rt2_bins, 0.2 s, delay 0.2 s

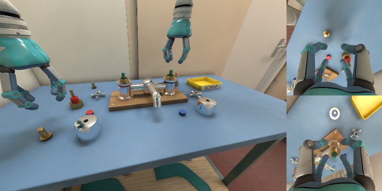R 544 -229 149, 0 -1 -100, -99 -12 0, 50, tips 0 -32 123, 32 0 123, 0 32 123, -32 0 123. L 413 181 94, -1 1 -100, 9 100 1, 50, tips 0 32 123, 32 0 123, 0 -32 123, -32 0 123. Base. Camera 166 -18 215, 85 -17 -50, -20 -98 0

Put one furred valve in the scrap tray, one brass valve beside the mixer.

0 119 135 129 128 128 128 153 128 128 128 128 128 128 128 128 128 128 128 128 119 130 124 128 128 128 152 128 128 128 128 128 128 128 128 128 128 128 128 128 128 128
